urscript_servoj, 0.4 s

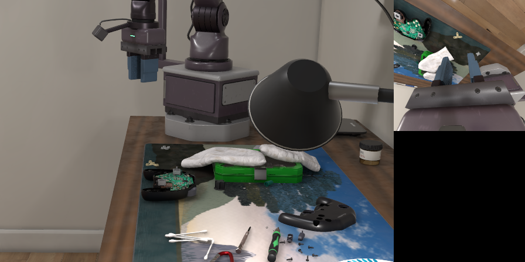R joints -20 23 -2 112 1 46 24, 356 118 206, 0 0 -100, -12 -99 0, 34. Camera 1336 1158 437, -72 -65 -24, -67 74 3
servoj([-0.3487, 0.3973, -0.0327, 1.9486, 0.0179, 0.7958, 0.4258])
rq_move(163)

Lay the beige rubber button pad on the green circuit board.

servoj([-0.4552, 0.4967, -0.1368, 1.9959, 0.1078, 0.6568, 0.8922])
rq_move(162)
